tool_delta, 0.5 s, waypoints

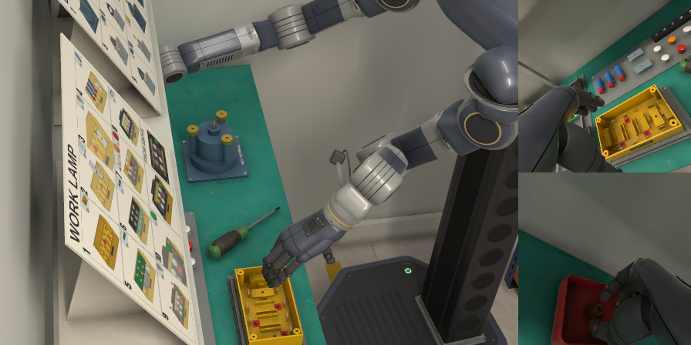R -301 1337 1476, -13 99 1, -99 -13 4, 13, tips 15 27 124, 15 67 125, 7 42 72, -10 40 65, -22 40 58. L 108 1207 986, 0 100 0, 96 0 27, 96, tips 15 12 123, 21 -106 124, 4 -106 125, -13 -107 122, -28 -104 102. Base. Camera 2146, 2 70 71, 100 -3 0

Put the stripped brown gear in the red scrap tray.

R496490465500500499501t500500500i500500500m500501502r500500500l501499502 L500500500 B500500500
